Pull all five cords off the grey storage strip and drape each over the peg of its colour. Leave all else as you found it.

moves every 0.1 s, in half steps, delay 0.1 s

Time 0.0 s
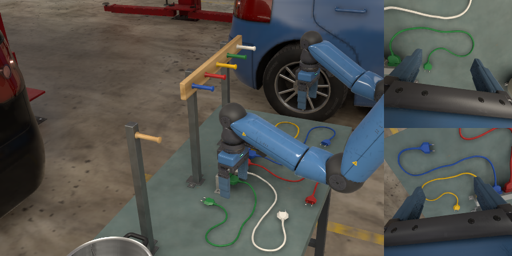C529 R594693632500600500445500416094e644659574 L519702522500600500445500416094e582660475

hold
B500497500
B501490500
B503479500
B504469500
B505461500
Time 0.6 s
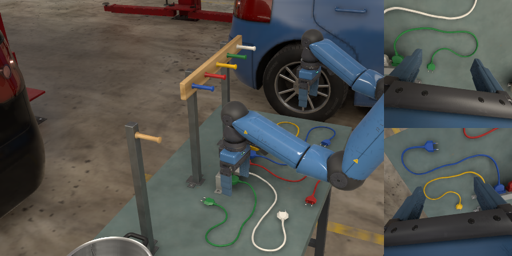C529 R597692638500600501445501416094e648659582 L522703528500600501445501416094e586660483

B505454500
B506447500
B507443500
B507441500
B507441500
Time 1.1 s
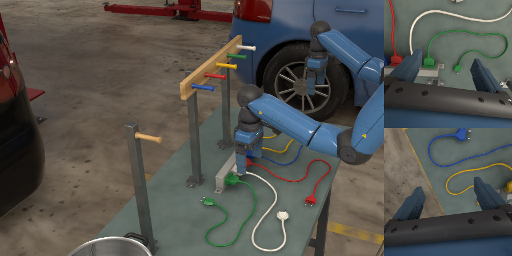C529 R611693666500600500445500416094e661659609 L536702556500600500445500416094e599660510

B507442500
B507446500
B506450500
B505457500
B504465500
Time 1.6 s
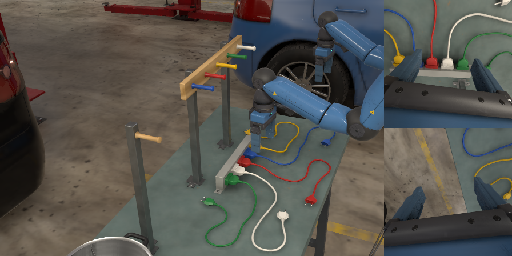C529 R624693693500600500445500416094e674659635 L549702583500600500445500416094e612660536

B503474500
B502483501
hold
hold
hold
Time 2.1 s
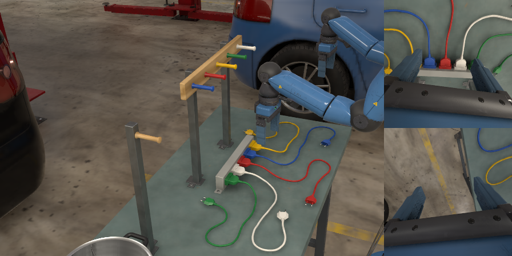C529 R628693699500600500445500416094e678659642 L552702589500600500445500416094e615660543

hold
hold
hold
hold
R500510500e500510500 L500510500e500510500
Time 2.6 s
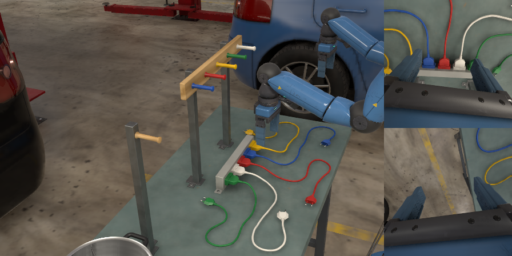C529 R627693699500600500445500416094e678659642 L552702589500600500445500416094e615660543

R498526498e500526500 L498526498e500526500
R498538498e500538500 L498540498e500538500
R500544498e500542498 L500546500e500542500
R500542500e500542500 L500542500e500542500
R502532502e498538502 L502530500e500540500
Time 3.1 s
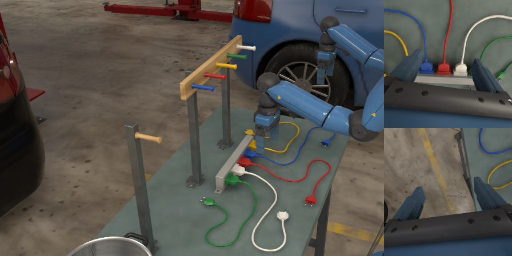C529 R627703699500600500445500416094e678668641 L552713589500600500445500416094e615670543

R502514502e498522502 L502514500e500522500
R500502500
hold
hold
hold
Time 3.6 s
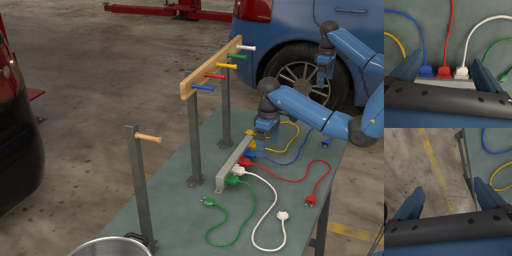C529 R627705699500600500445500416094e677671642 L552715589500600500445500416094e615673543

L480506485500498500460
L459510471500494500460
L443512459500492500460
L431514451500490500500
L430516449500490500466
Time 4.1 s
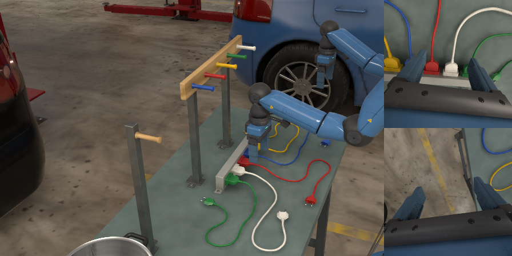C529 R627705699500600500445500416094e677671642 L540718580501600500450500413066e609670541

L433514451500492502500
L445510459500494502500
L461508471500494502500
L480504485
hold
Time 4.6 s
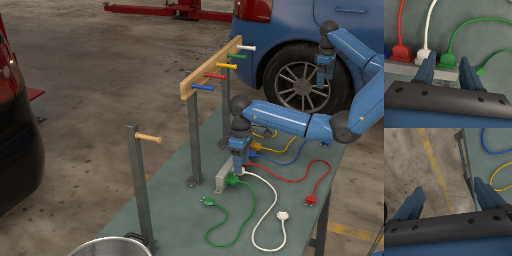C529 R627705699500600500445500416094e677671642 L527721571500600500455500411046e601667540

hold
hold
L489520505
L481542510
L481550510
L487548506
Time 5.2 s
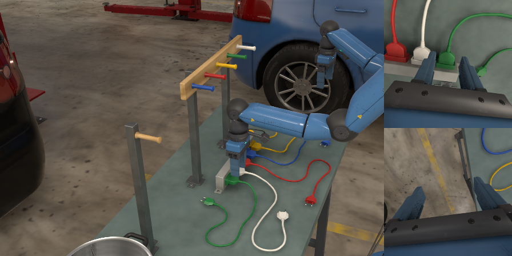C529 R627705699500600500445500416094e677671642 L525727572500600500455500411046e597664541

L494544503500500500500
L500536500
L502520498
hold
L500500500
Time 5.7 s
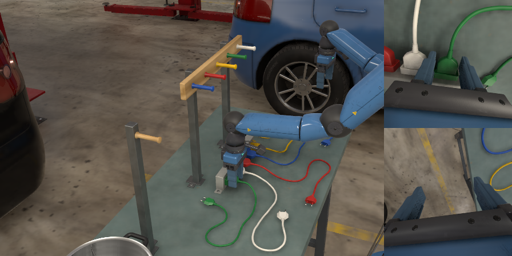C529 R627705699500600500445500416094e677671642 L523736573500600500455500411046e596663542

L500500500500500500460
L500500500500500500460
L500500500500500500460
hold
L500498500500500500490
L500498500500500500490
